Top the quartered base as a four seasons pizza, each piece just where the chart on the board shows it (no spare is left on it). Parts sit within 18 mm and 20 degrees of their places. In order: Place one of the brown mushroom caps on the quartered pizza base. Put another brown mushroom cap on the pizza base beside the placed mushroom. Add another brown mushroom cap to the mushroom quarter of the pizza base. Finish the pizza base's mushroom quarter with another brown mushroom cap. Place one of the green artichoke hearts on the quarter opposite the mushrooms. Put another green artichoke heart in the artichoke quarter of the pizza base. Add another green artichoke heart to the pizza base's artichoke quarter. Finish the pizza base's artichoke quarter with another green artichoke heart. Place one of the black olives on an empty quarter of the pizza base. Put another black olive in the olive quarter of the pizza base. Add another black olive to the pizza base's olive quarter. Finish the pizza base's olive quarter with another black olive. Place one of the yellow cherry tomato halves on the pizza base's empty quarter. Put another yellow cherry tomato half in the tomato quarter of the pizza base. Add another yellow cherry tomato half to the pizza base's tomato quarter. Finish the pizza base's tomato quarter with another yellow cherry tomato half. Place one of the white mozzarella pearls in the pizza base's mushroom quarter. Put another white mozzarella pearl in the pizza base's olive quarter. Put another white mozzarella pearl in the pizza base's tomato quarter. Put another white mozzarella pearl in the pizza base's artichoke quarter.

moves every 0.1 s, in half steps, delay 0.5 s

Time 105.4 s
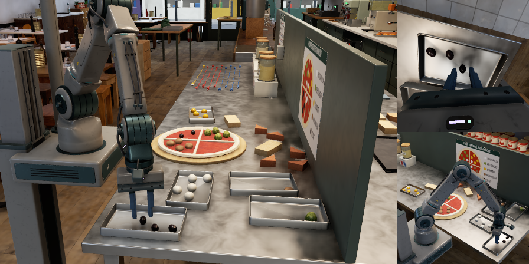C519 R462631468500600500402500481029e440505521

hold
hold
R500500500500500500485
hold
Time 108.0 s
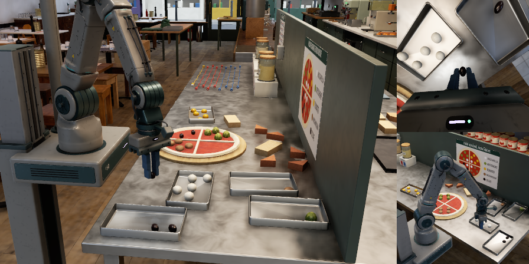C519 R465618502500600499432500427016e426491543

R506500572500462500500
R506500572500460500500
R506500572502460501500
R506500572502462501500
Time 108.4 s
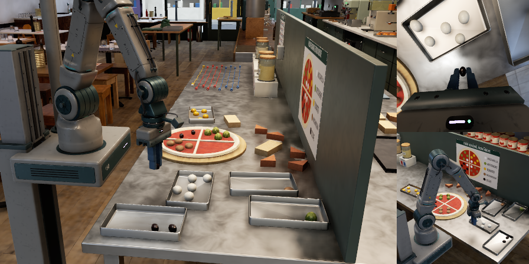C519 R466618516500600500452500412016e423489549

R509500572500462500500
R512500571501462498500
R512500571501462498500
R511500573500462500500
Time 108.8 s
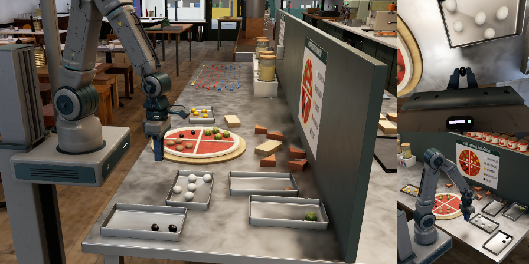C519 R467618531500600499478499402016e420487554

R506500572500462500500
R504500573502462501500
R499500572502462501500
R499500572500460500500
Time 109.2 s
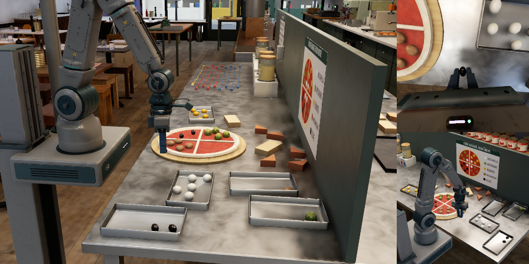C519 R470618548500600499510499401016e420487557

R499500572500460500500
R504500573500462500500
R506500572502462501500
R506500572502462501500
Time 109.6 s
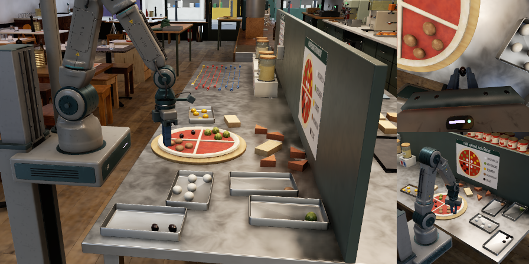C519 R471618564500600500538500407016e420487561

R505500571500462500500
R506500572501462498500
R506502572500462500500
R508502571500462500500
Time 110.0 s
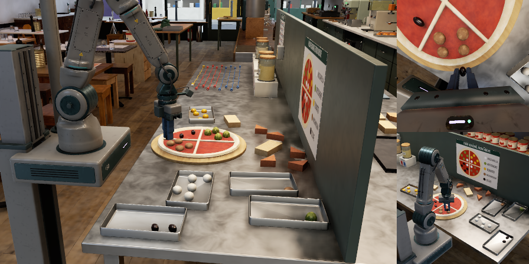C519 R471618577500600499560500420016e422487564

R506502572500460500500
R505504571500460500500
R505510571502462501500
R506518569503464499500
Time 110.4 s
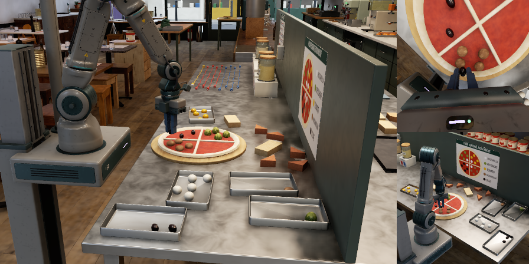C519 R473618595500600500582500443016e427489568

R506534555501470498500
R503546538500480500500
R502542518500490500500
R501532506
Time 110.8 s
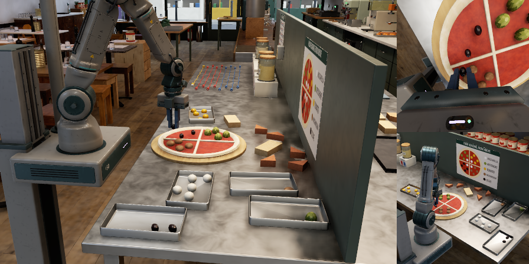C519 R474619610500600499595500469016e433491573

R498520499
R499514497
R500506500
hold
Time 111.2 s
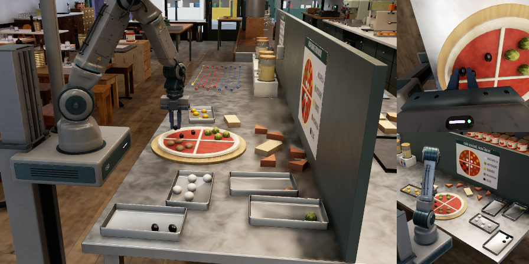C519 R475626622500600500599500490016e442497579

hold
R500500500
hold
hold
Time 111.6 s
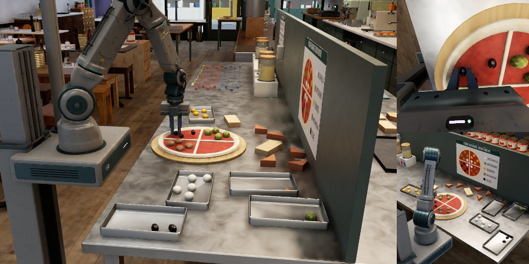C519 R475631622500600500600500491017e445499581

hold
R500500500500500500505
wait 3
R500494500
R500476500
R500456490500504500500
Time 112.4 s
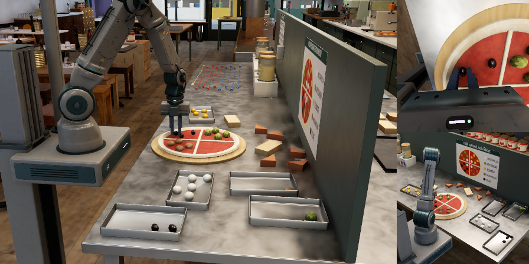C519 R475631622500600500600500491022e445499581

R500438464500512500500
R501438438500522500500
R502454412500532500500
R504476399500536500507
R504490394500538500500
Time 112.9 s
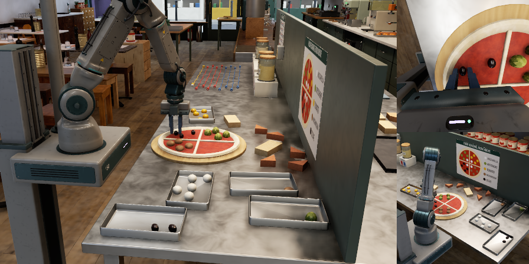C519 R475630622500600500600500491021e444498580

R504498394500538500500
R504500394500538500500
R504500394499538502500
R504502394499538502500
